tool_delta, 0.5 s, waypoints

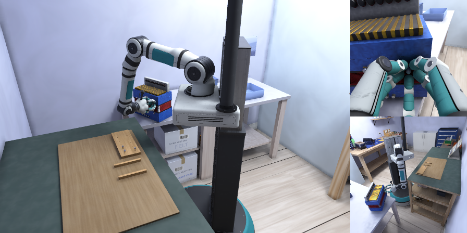R -160 709 1632, 59 22 77, 28 84 -46, 16, tips 0 -16 146, 16 -5 147, 10 13 146, -9 13 146, -15 -5 146. Base. Camera 1510, 0 44 90, 100 1 0

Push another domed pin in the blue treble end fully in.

R491497482497496499501i500500500m500500500r500500500l500500500 B500500500
